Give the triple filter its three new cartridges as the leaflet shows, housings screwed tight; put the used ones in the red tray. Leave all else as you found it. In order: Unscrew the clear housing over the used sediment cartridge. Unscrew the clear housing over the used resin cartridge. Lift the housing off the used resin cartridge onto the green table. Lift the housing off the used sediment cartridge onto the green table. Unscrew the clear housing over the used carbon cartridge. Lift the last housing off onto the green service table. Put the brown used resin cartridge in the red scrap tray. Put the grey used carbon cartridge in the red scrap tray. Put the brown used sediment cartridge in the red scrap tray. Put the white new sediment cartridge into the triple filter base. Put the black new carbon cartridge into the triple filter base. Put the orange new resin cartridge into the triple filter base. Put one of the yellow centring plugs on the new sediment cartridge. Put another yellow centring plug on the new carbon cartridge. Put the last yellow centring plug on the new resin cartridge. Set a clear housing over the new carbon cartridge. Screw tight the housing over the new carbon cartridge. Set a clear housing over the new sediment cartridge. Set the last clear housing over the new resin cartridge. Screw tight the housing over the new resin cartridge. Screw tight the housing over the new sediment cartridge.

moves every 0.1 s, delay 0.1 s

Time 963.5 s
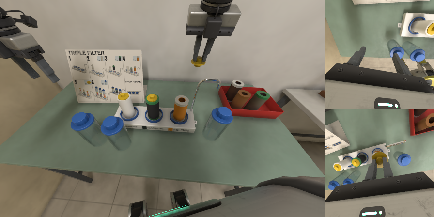C548 R524537337503598521600499491018e589489297 L399550329500600500596500473078e384508260 E488548

R482538492
R494554497
R499557499
R500550500e501517509
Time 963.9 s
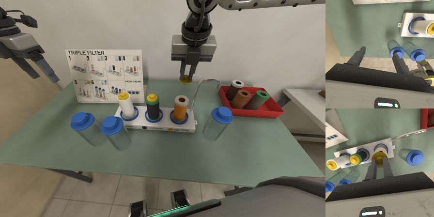C548 R519557334502598520600500492018e586496302 L399550329500600500596500473078e384508260 E488548

R500536500e500511506
R500519500e500506503
R500507500
R500502500
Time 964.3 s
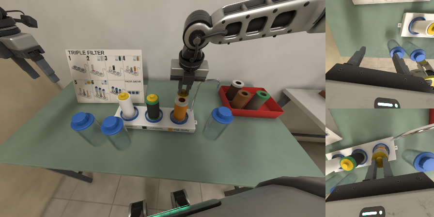C548 R519568334502598520600500492018e586499304 L399550329500600500596500473078e384508260 E488548

hold
hold
R501502500
R501505500
R500510500
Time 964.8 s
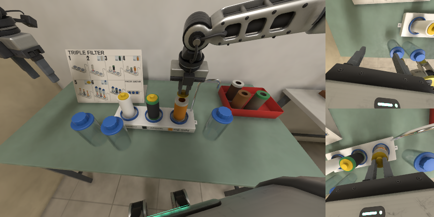C548 R519569334502598520600500492018e586499304 L399550329500600500596500473078e384508260 E488548

R499514500
R500514499
R500512500
R500508500
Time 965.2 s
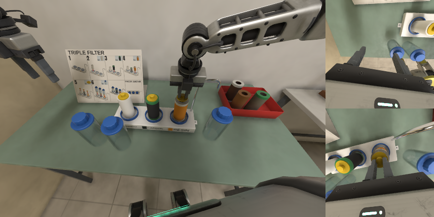C548 R519574334502598520600500492018e586502305 L399550329500600500596500473078e384508260 E488548

R500504500
R500501500
hold
hold
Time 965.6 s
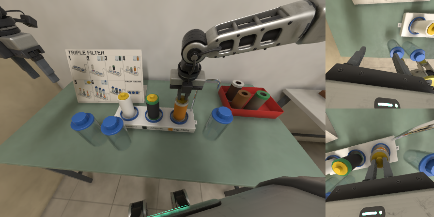C548 R519576334502598520600500492018e585502305 L399550329500600500596500473078e384508260 E488548

R500500500500500500520 L503503497500502500492
R500499500 L509507492500505500500
R501495499500499500500 L521515482500512500500
R505488498500497500500 L532522473500518500500
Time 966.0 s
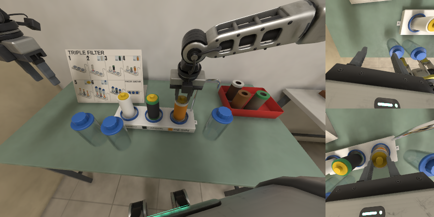C548 R520575334502598520600500492038e586502305 L403553325500600500593500464070e382510257 E488548

R517479494498491500500 L538527467500521500500
R531471489496484500500 L539529466500521499500
R545470484495477500500 L532527472500517499500
R554473481494472499500e549512459 L523524480500513500500
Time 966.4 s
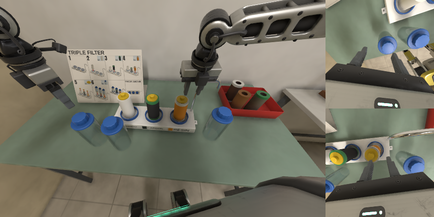C548 R532564330497599516599500515038e601503295 L419565312500600500579500439070e378515252 E488548

R557475480493470498500e544516457 L512517490
R558475479493470497500e536521460 L504509497499502499500
R558476479494470496500e529523463 L500504500
R556477480495472495500e522522468 L500501500500500500500
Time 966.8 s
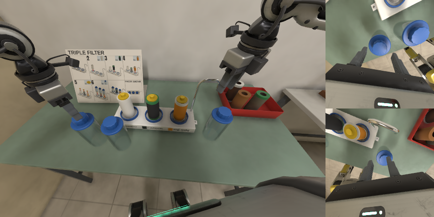C548 R557553321496600505582500557038e617512277 L422570309500600500575500434070e378517252 E488548

R547485484496477496500e514518476
R534494489496483497500
R519501494497491497500
R507504498499497498500
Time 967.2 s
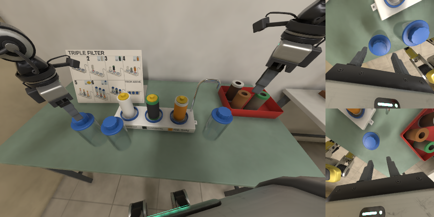C548 R573549315499600500565501576038e622518269 L422570309500600500575500434070e378517252 E488548

hold
hold
hold
L500502500
L500505500
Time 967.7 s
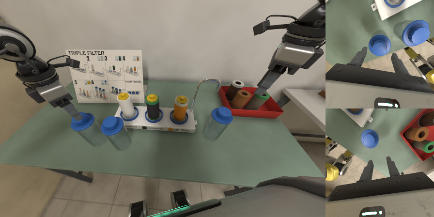C548 R573550315500600500564500577038e622519268 L422570309500600500575500434070e378517252 E488548

L499512500
L499518500
L500519500
L500517500
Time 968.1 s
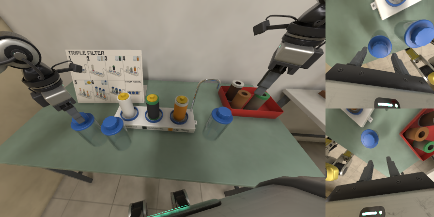C548 R573550315500600500564500577038e622519268 L422576309500600500575500434070e377519252 E488548

L500511500
L500505500
hold
L500501500
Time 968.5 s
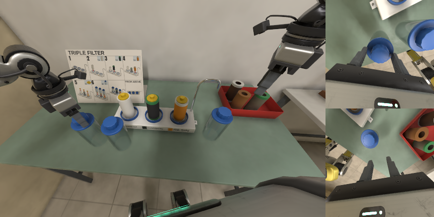C548 R573550315500600500564500577038e622519268 L422580309500600500575500434070e377521252 E488548

hold
L500500500
L500499500500500500460
L500499500500500500460
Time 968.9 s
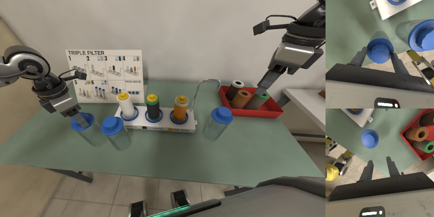C548 R573550315500600500564500577038e622519268 L422581309500600500575500434067e377521252 E488548

L500500500500500500460
L500500500500500500490
L500499500500500500490
L500494500500500500490
L500486500
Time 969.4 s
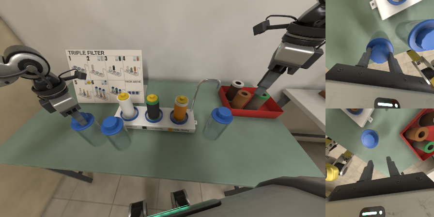C548 R573550315500600500564500577038e622519268 L422580309500600500575500434046e377520252 E488548

L500468500e501485498
L500451500e502479498
L500440500e504476499
L501438500
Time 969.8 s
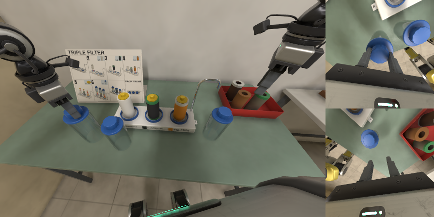C548 R573550315500600500564500577038e622519268 L422564309500600500575500434046e378512252 E488548

R500501500 L502438501500499500500
L504441502500496500500
L513454505500487500500
L523469510500477500500e520473514
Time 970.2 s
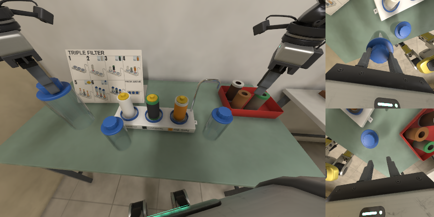C548 R573550315500600500564500577038e622519268 L423538310500600500578500438046e383502255 E488548

L532483515500467500500e524471516
L538491517501460501500e527476519
L541495517500458501500e530481522
L542495518500457500500e532484522
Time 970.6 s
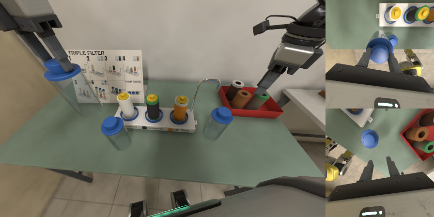C548 R573550315500600500564500577038e622519268 L438531316499600500599501486046e395492264 E488548

L542495518501457500500e533485520
L541495517501457500500e536486518
L541495518501457500500e538487517
L541495518500457500500e541489516
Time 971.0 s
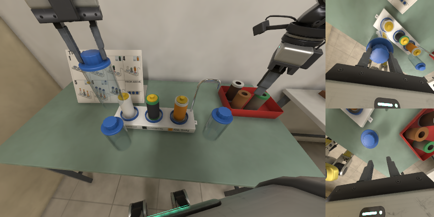C548 R573550315500600500564500577038e622519268 L456529324500600500587500549046e411485272 E488548

L541495518500458500500e543491514
L541495517500458500500
L541495517501458500500
L539496517501459500500
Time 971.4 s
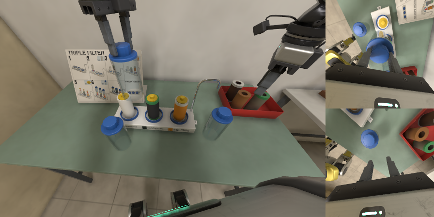C548 R573550315500600500564500577038e622519268 L475527332500600499540501592046e431483278 E488548

L530501513501467500500
L521506509500478500500
L510507505500488500500
L503505502
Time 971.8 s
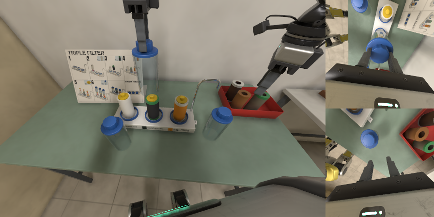C548 R573550315500600500564500577038e622519268 L487528337500600500497500600046e443485281 E488548

L500502500
hold
hold
L500503500
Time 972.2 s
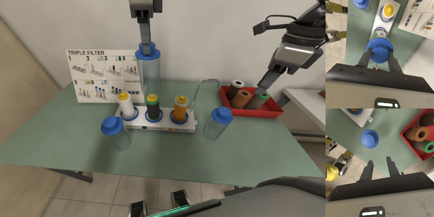C548 R573550315500600500564500577038e622519268 L487529337500600500496500600046e443485281 E488548

L500508500
L500520500
L500532500
L500540500499500499500
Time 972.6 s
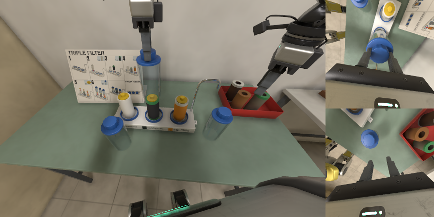C548 R573550315500600500564500577038e622519268 L487538337500600500496500600046e440487283 E488548

L500543500
L500544500
L500542499
L500536499
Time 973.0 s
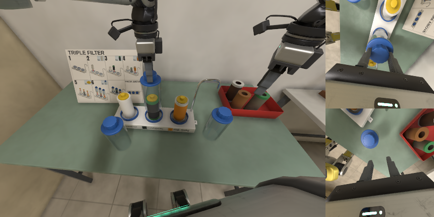C548 R573550315500600500564500577038e622519268 L487558337501600499496501600046e437494286 E488548

L500528500
L500520500
L500514500
L500507500
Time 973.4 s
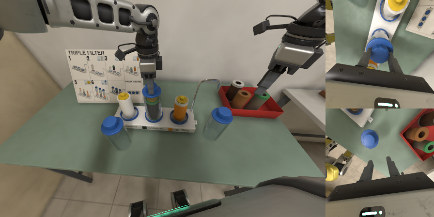C548 R573550315500600500564500577038e622519268 L487568337501600499496501600046e436498288 E488548

L500503500
hold
hold
L500501500500504501500
L500501499500511501500
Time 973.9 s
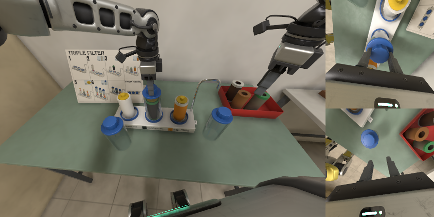C548 R573550315500600500564500577038e622519268 L487568337501600499497501600046e437499288 E488548

L500501499500526500500
L500502499500541500500
L500502499500551500500
L500502499500556500500
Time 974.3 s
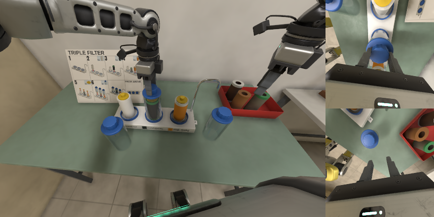C548 R573550315500600500564500577038e622519268 L487568337500600499542501591046e435501289 E488548

L499502499500558500500e497506502
L499502499500558500500
L499502499500558500500
L499502499500559500500
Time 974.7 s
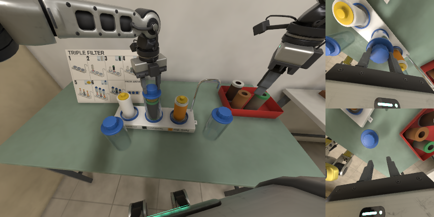C548 R573550315500600500564500577038e622519268 L487568337499600499596501527046e434504290 E488548

L499502499500559500500
L499502499500559500500
L499502499500559500500
L499502499500558500500
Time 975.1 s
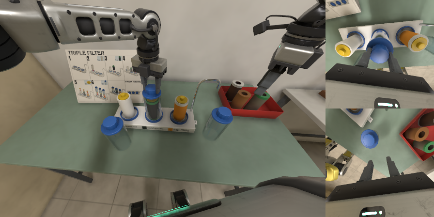C548 R573550315500600500564500577038e622519268 L487568337499600500581501442046e433508291 E488548

L499502499500558500500
L499502499500559500500
L499502499500559500500e498504501
L499502499500558500500
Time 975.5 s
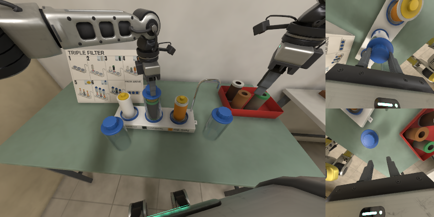C548 R573550315500600500564500577038e622519268 L487569337500600501507501400046e431510291 E488548

L499502500500558500500
L499502500500559500500
L499502500500559500500
L499502500500558500500
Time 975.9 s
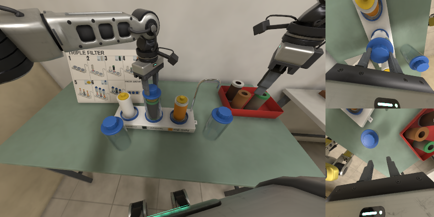C548 R573550315500600500564500577038e622519268 L487569338501600501427501431046e431513291 E488548

L499502500500554500500
L499502500500547500500
L499502500500532500500
L499502500500517500500
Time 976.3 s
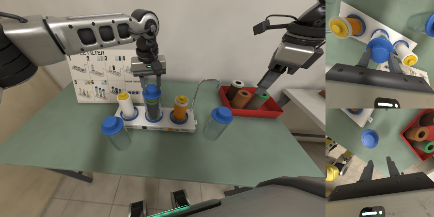C548 R573550315500600500564500577038e622519268 L487569338501600500400501499046e431515292 E488548

L499502500500508500500
hold
hold
L499501499500495501514
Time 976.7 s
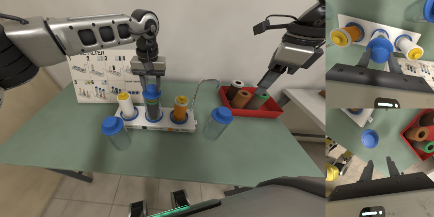C548 R573550315500600500564500577038e622519269 L487569338501600500400501510046e431515292 E488548

L499500499500488501500
L500499500500474500500
L500499500500460500500e501493499
L500500500500450500500
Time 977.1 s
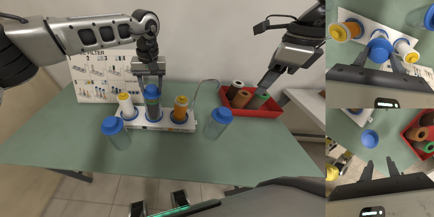C548 R573550315500600500564500577038e622519268 L487569337500600500402500480060e431513292 E488548

L501499500500444500500
L501500500500442500500
L500500500500442500500
L499500500500442500500
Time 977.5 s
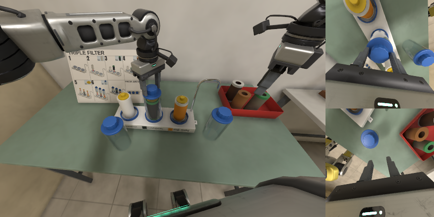C548 R573550315500600500564500577038e622519268 L487569337500600500449500414060e432511291 E488548

L500500500500442500500
L500500500500442500500
L500500500500442500500e502491498
L500500500500442500500
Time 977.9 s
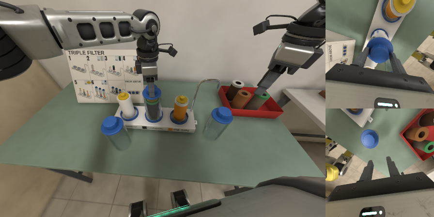C548 R573550315500600500564500577038e622519268 L487569337500600500534500406060e432509291 E488548

L500499500501442500500
L500500500500442500500
L500500500500442500500
L500500500500442500500
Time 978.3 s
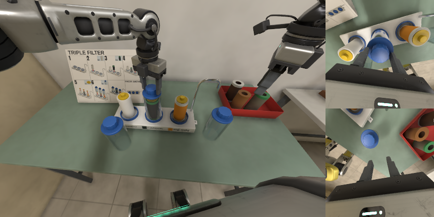C548 R573550315500600500564500577038e622519269 L487569337500600500594500467060e433506290 E488548

L500500500500443500500
L500500500500443500500
L501500500500442500500
L500500500500442500500e506488497
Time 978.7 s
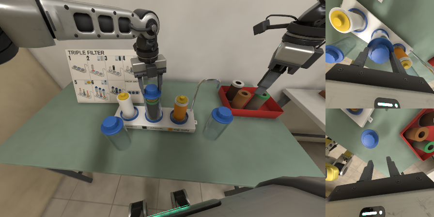C548 R573550315500600500564500577038e622519268 L487569337500600500586500552060e434503289 E488548

L500500500500443500500
L500499500500446500500
L500500500500453500500
L500500500500468500500
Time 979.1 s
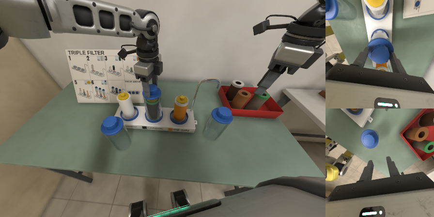C548 R573550315500600500564500577038e622519268 L487568337500600500519500598060e436498288 E488548

L500500500499483500500
L500500500500493500500
hold
hold
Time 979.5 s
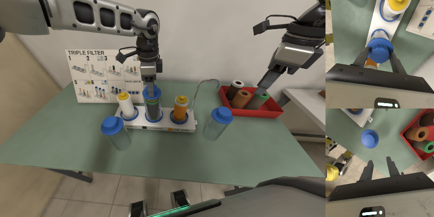C548 R573550315500600500564500577038e622519268 L487569337500600500495500600060e437498288 E488548

hold
L500500501500505500460
L500500500500512500460
L500500500500526500460
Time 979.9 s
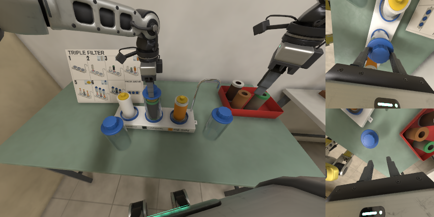C548 R573550315500600500564500577038e622519268 L487569337500600500501500600047e436498288 E488548

L500500499499541500490
L500500499500550500490
L500500499500555500490
L500500499500558500500
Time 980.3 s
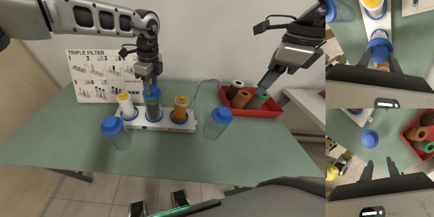C548 R573550315500600500564500577038e622519268 L487569337500600500560500580047e434502289 E488548

L499500499500558500500
L499500499500558500500
L499500499500558501500
L499500499500558501500
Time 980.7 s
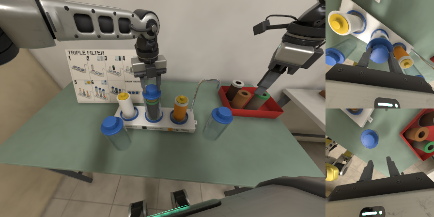C548 R573550315500600500564500577038e622519268 L487569337500600500600500504047e433506290 E488548

L499500499500558501500
L499500499500558501500
L499500499500558501500e500503501
L499500499500558501500
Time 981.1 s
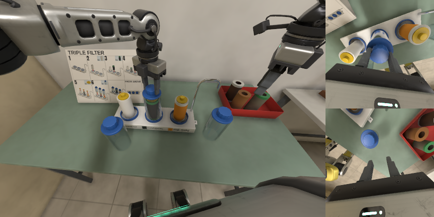C548 R573550315500600500564500577038e622519268 L487569337500600500567500425047e432509291 E488548

L499500499500558501500
L499500499500558501500
L499500499500558500500
L499500499500558500500
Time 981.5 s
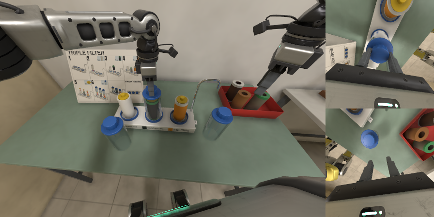C548 R573550315500600500564500577038e622519268 L487569337500600500485500401047e432511291 E488548

L499500499500558500500
L499500500500558500500
L499500500500557500500
L499500500500553500500
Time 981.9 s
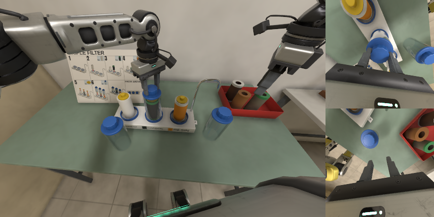C548 R573550315500600500564500577038e622519268 L487569337500600500414500449047e431514292 E488548

L499500500500547500500
L499500500500532500500
L499500500500517500500
L499500500500507500500
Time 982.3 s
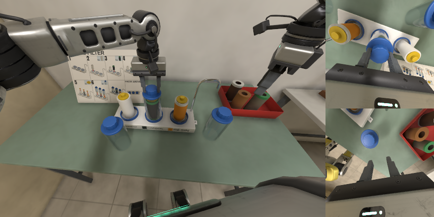C548 R573550315500600500564500577038e622519268 L487569337500600500400500506047e431515292 E488548

hold
hold
L499500500500496500514
L499500500500489500500e500495499
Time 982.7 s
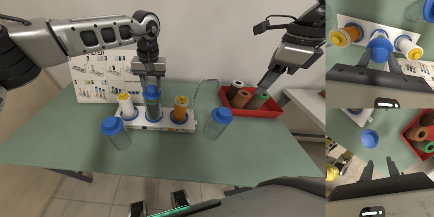C548 R573550315500600500564500577038e622519268 L487569337500600500400500509049e431515292 E488548

L500500499500473500500
L501500499500459500500
L501500500501450500500
L500500501501444500500
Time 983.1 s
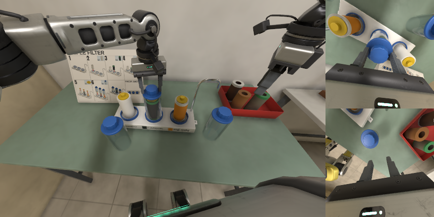C548 R573550315500600500564500577038e622519268 L487569337500600500407500463061e431513292 E488548

L500499500500442499500
L500500500500442499500
L500500500500442500500
L500500500500442500500
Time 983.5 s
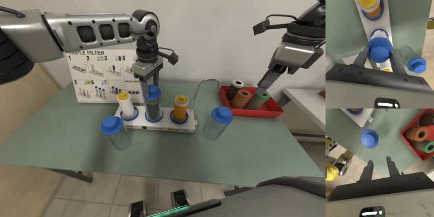C548 R573550315500600500564500577038e622519268 L487569337500600500469500405061e431511291 E488548

L500500500500442500500e502492499
L500500500500442500500
L501499500500442500500
L500500500500442500500
